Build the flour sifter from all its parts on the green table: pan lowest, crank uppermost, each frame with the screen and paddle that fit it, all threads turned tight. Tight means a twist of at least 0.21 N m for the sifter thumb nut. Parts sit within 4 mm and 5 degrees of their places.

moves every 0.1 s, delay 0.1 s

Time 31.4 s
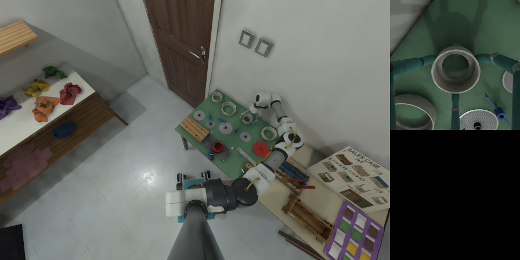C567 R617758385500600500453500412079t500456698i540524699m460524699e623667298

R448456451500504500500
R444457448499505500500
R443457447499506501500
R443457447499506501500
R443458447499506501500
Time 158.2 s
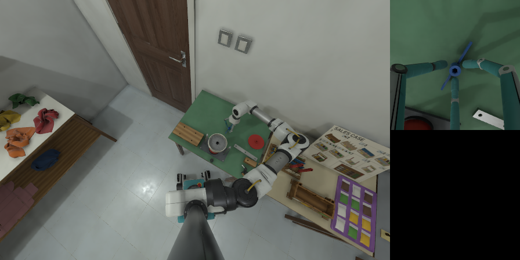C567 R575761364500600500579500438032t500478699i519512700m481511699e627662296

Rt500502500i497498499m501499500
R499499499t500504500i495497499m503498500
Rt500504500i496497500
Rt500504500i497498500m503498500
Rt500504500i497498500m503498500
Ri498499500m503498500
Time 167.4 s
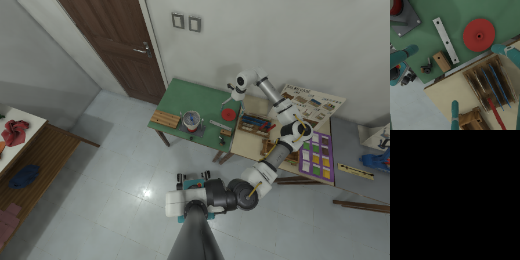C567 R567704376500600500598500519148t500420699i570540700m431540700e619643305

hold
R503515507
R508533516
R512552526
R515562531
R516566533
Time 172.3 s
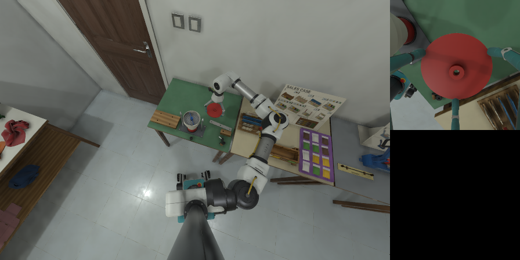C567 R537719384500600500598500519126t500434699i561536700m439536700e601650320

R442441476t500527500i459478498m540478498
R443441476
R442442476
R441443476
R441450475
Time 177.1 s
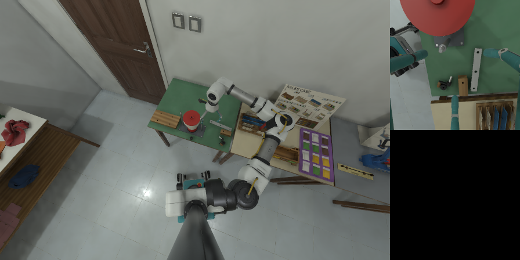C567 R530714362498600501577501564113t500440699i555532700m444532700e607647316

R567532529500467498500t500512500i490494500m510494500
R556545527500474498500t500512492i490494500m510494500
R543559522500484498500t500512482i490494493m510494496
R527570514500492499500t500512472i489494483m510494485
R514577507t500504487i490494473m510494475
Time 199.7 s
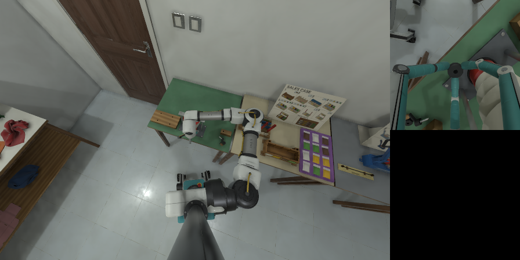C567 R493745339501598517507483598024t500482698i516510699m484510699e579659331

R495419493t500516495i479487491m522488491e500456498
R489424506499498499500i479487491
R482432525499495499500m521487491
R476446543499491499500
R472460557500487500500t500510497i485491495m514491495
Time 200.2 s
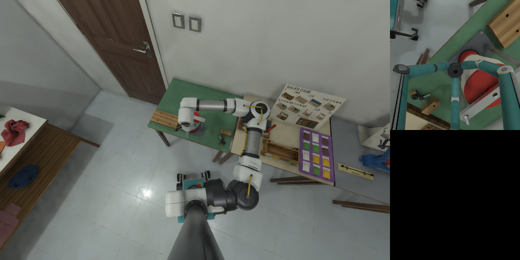C567 R489715341501599517504483599024t500483698i516510699m484510699e578643331

R470471565500486500500
R469478568501485500500
R472482562501487500500t500513496i483489493m517490494
R477486550501490500500t500514496i480488492m519489493
R484491534t500516495i478487491m521488492
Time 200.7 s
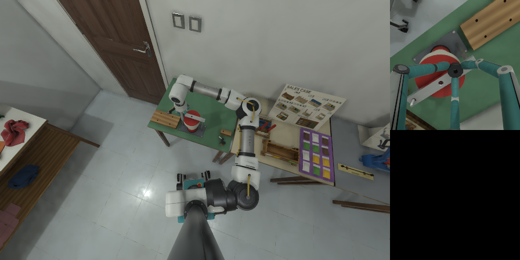C567 R478704366498599515485484598024t500482699i516510699m484510699e566639333

R490494521502497501500
R494496511t500510497i485491494m514492495
hold
Ri485491495
R499499499t500511497i485491494
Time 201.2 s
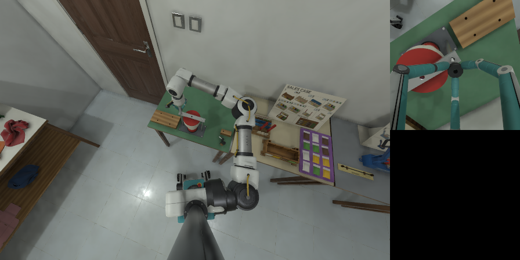C567 R475702374497599516481483597024t500482699i516510699m484510699e561639334

hold
hold
hold
R499506498499500500500
R498513498498500500500
R498516498
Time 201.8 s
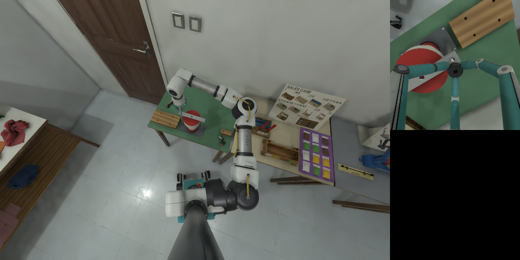C567 R475703374496599516481483597024t500482699i516510699m484510699e561639334

R498514499
R499509499
R499506498
hold
hold
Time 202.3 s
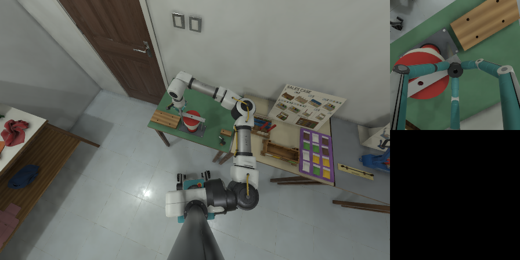C567 R474708374496599515481485597024t500482699i516510699m484510699e561642334

R499500499
hold
Ri484491494m515490494
Rt500513496i482489493m518489493
R499501499i483490494m517490494
R499503498t500511497i485491495m515492495
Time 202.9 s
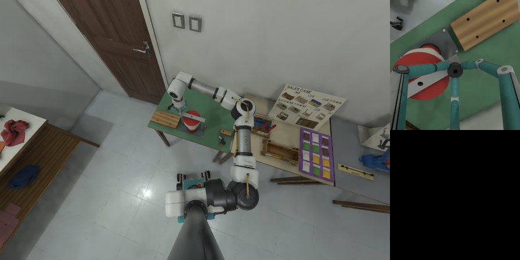C567 R474709374496599515481485597024t500482699i516510699m484509699e561642334

R499505498
R499506499t500510497
R499505499i485491495m514491495
R499503499
hold
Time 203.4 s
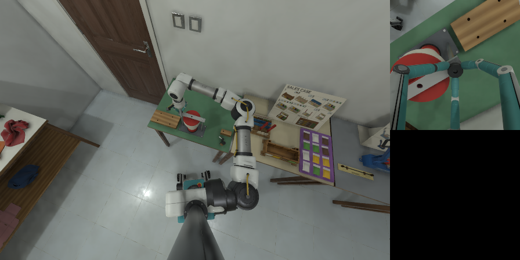C567 R474711374496599515481485597024t500482699i516510699m484510699e561643334

hold
hold
R499498500491500498500t500507498i490493496m511494496
R498498502485496496500t500502499i496498499m504498499
R498498503485480495500t500499500i501500500m499500500
R499499502491460496500t500498500i501500500m499500500
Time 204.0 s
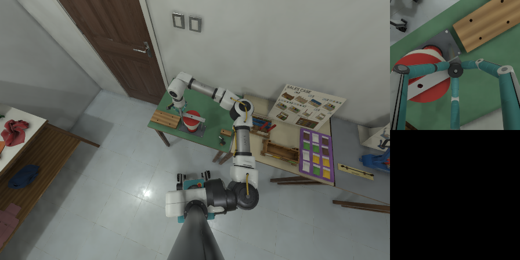C567 R474711374498600508481492598025t500482699i516510699m483510699e558644335

R500498500497445498500t500498500i501501500m499500500
R500499499499443499500t500498500i502501500m498501500
R499499499500459500500t500497500i503501500m497502500
hold
Rt500498500i502501500
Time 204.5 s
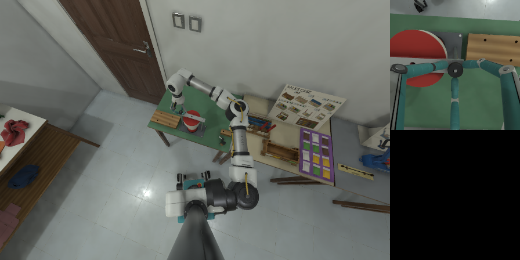C567 R475711374500600500427500568032t500478699i519512699m480511699e554645335

Rt500498501
hold
Ri501500500
Rt500505500i496497500m504498500
hold
Rt500505500i496498500m504498500
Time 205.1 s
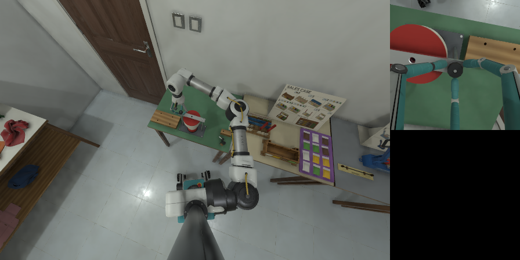C567 R475711374500600500423500563031t500478700i519511700m481511699e555646335

Rt500503499i497498499
Rt500510497i488493496m512493496
R499499499t500515495i481489493m519489493
hold
R499499499500503500500
R499499499500517500500t500513496m517490494
R499499499500540500500t500512496i483491494m516490494
R499499499500561500500
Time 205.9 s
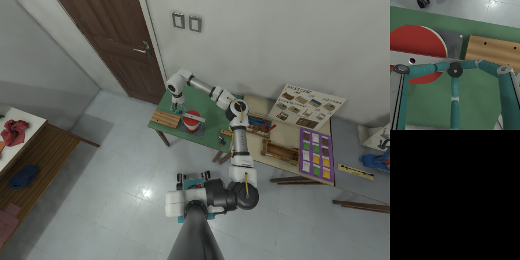C567 R475711374500600500425500567024t500482699i516509699m484510699e554646335

R499499499500573500500
R499499499500578499500
R500499499500580499500
R500499499500580499500
R500499499501580500500
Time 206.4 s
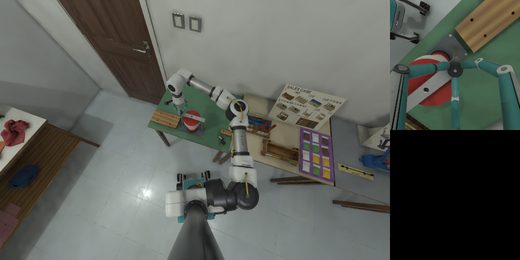C567 R475711374500600500511500599024t500482699i516509699m484510699e554645335

R500499499501580500500t500513496i482492493
R500499499501580500500
R500499499500580500500
R500499499500580500500
R500499499500580500500i481492493m516489493
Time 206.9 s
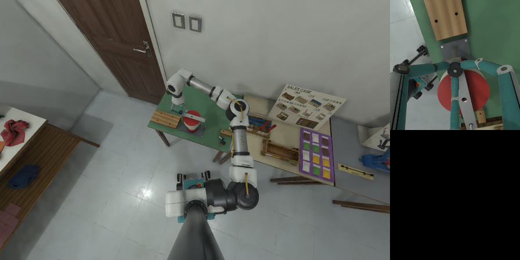C567 R475711374500600500594500534024t500482699i516508699m484509699e555645335

R500499499500580500500
R500499499500580500500
R500499498500580500500
R500499498500580500500t500514495m518489493
R499499498500580500500
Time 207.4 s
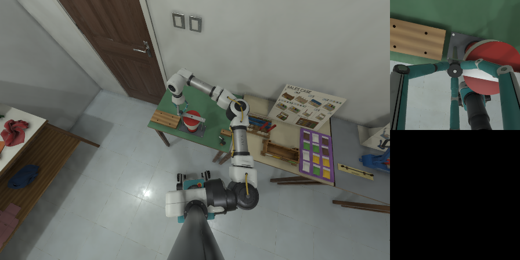C567 R475711374500600500572500431024t500482699i515509699m483509699e555644335

R499499498500580500500
R499499498500580500500t500516495i480490492m521488492
R499498498500580500500i479489492m522488491
R499498499500580500500m522487491
R499498499500580500500t500516495
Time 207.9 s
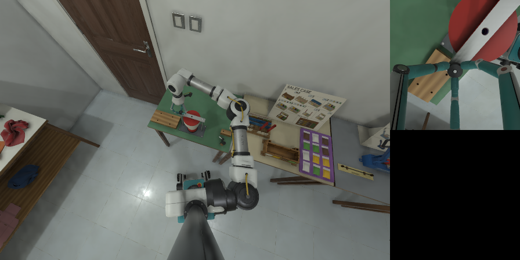C567 R475711374500600500470500405023t500482698i515509699m484509699e555643335

R499499499500580500500
R499499499500580500500
R499499499500580500500
R499499499500568500500
R499499499500549500500t500515495m520487491
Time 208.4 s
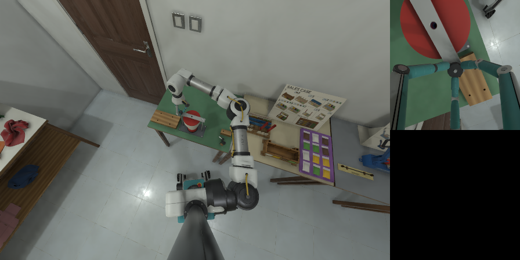C567 R475711374500600500401500485023t500483698i516509699m484509699e555643335

R499498499500528500500
hold
hold
Rt500516495i477489491m521487491
hold
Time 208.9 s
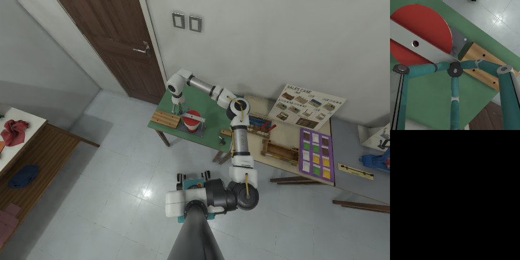C567 R475711374500600500404500529023t500482698i516509699m484509699e555642335

hold
Rt500508498i488494496m511493496
R499497499500496500500t500500499i500500501m500500501
R499497499500475500500t500499500i501500500m499500500
R499498499500451500500t500499500i501501500m499501500
R499499499500432500500t500498500i501501499m499501499
R499499499500424500500t500498500i502501500m498502500
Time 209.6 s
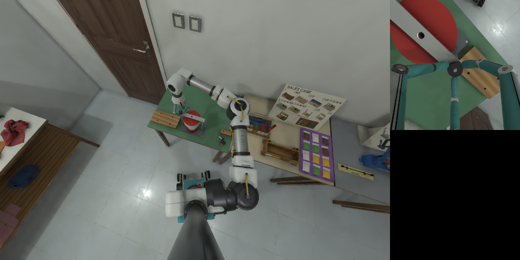C567 R475711374500600500400500498029t500480699i518510700m482510699e555642335

R499500499500421500500t500498500i502501500m498502500
R499499498501421500500t500497500i503501500m498501500
R499499498501420500500i502501500m498501500
R500499498501420500500
R500499499500420499500t500499500i501501500
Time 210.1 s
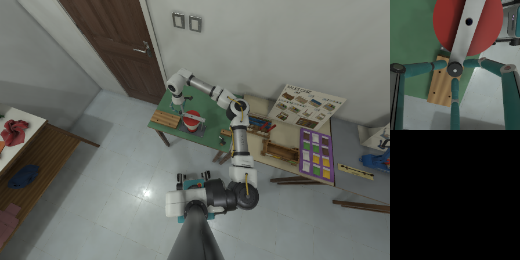C567 R475711374499600500456500410036t500476699i521512699m479512699e555644335

R500499499500420499500t500499501
R499499499500420500500
R499499499500420500500
R499499499500420500500
R499499499501420500500
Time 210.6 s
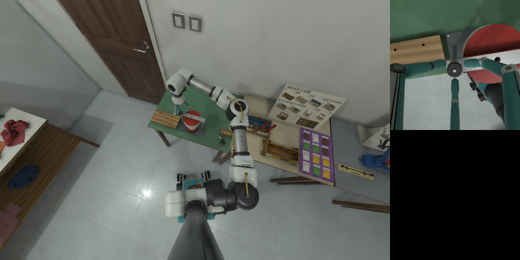C567 R475711374500600500561500421038t500475700i522513699m479512699e554645335

R499499498500420500500
R499499498500420500500
R499499499500420500500
R499499499500420500500
R499499499500420500500
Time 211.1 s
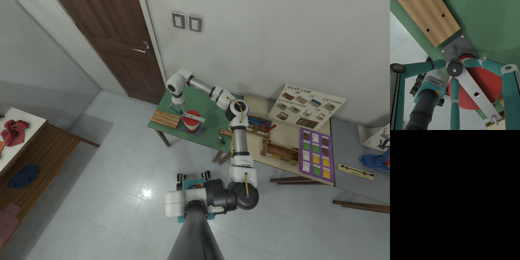C567 R475711374500600500598500520038t500475700i522513699m479512699e554646335

R499498499500420500500
R499499499500420500500
R499499499500420500500
R499499498500420500500
R499499498500420500500
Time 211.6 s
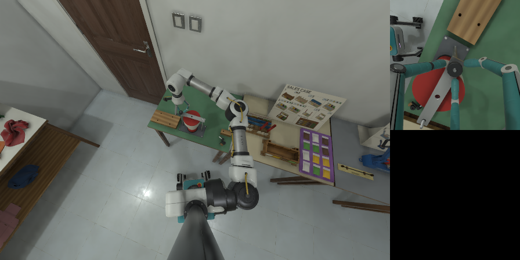C567 R475711374500600500525500597038t500475700i522513699m479512699e554646335

R500499499500420500500
R500499499500425500500
R499499499500445500500
R499499499500469500500
hold
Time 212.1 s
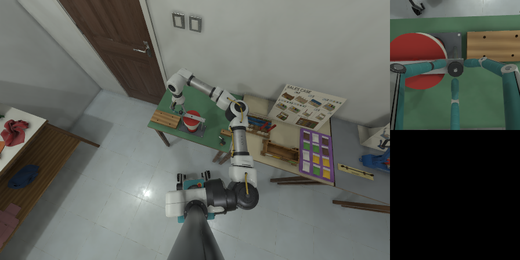C567 R475711374500600500433500575038t500475700i522513699m479512699e555647335

hold
hold
hold
R499499498t500505500i496498500m503498500
hold
R499499498500502500500t500505500i496498500m503498500
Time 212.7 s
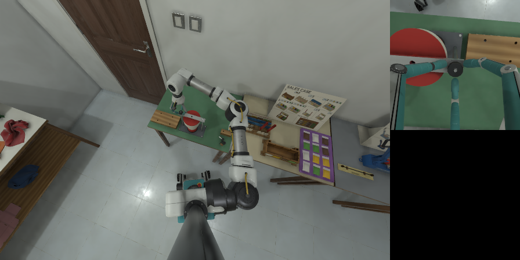C567 R475711374500600500429500570033t500478700i520512699m480511699e554647335

R499499498500508500500t500503500i496498500m503498500
R499499498500529500500t500504499i495497499m504498499
R499499499500551500500t500512496i485491495m514492495
R499500499500569500500t500520493i476487490m523486490
R499499499500576500500t500518493m521486491
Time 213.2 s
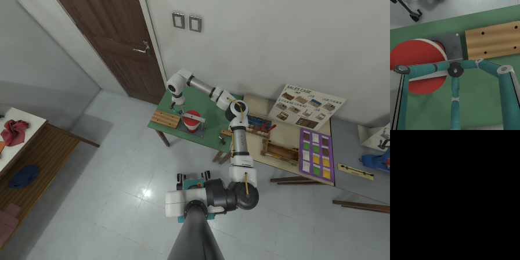C567 R475711374500600500457500590024t500482699i517509699m484510699e555647335

R499499499500579500500t500516494i478490491m519487492
R499499499500580499500t500515495i479490492m518487493
R499499499500580499500t500516495i478489491m520486492
R500499499500580500500t500517494i477489490m521486491e500497500
R500499499500580500500
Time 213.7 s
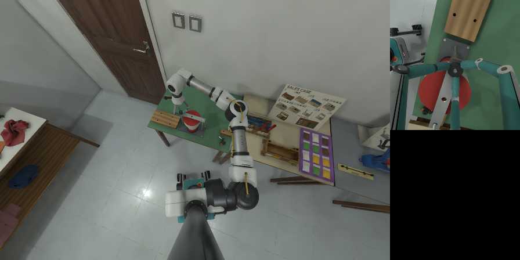C567 R475711374500600500561500579023t500483698i516509699m484510698e554647335

R500499499500580500500
R500499499500580500500t500518494i476488490m522485491
R500498498500580500500t500519494i475488490
R500498498500580500500m523484490
R500499498500580499500m523485490
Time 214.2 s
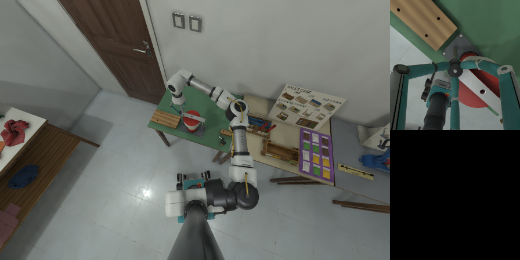C567 R475712374500600500598500481023t500483699i516509699m484509698e555646335

R500499498500580499500
R499499498500580499500t500519494i476489491m522486491
R499499498500580500500
R499499498500580500500
R499499498500580500500t500517494i477489491m521486491
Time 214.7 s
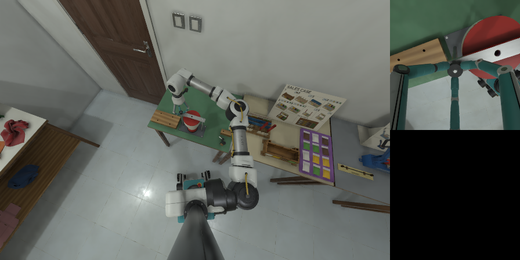C567 R475712374500600500526500403023t500483699i516509699m484509698e555645335

R499499498500580500500
R499499498500580500500
R499499498500579500500
R499499498500579500500e498495500
R499499498500579500500t500518494m523486491
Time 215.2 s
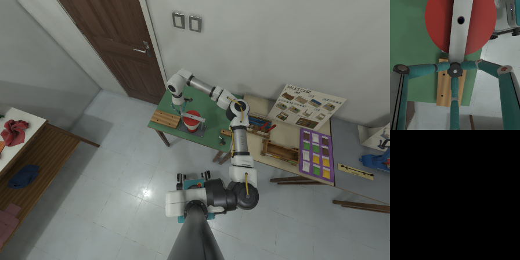C567 R475712374500600500425500434023t500482698i515509699m484509698e555645335

R499498498500579500500
R499498498500574500500
R499499499500553500500
R499499499500530500500
Rt500517494i478488491m522487491
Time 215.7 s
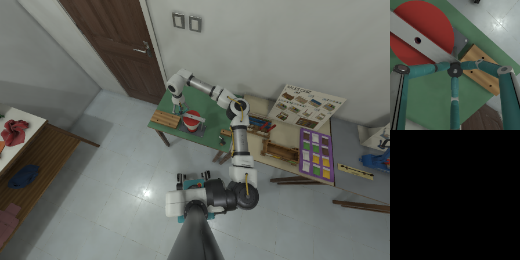C567 R475712374500600500403500524023t500483698i515509699m483509699e555643335

hold
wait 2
R499498499t500509498i489494496m512493496
R499497499500496500500t500500501i500500501m500500501
R499497499500475500500t500499500i501500500m499500500
R499498499500451500500t500499499i501501499m499501499
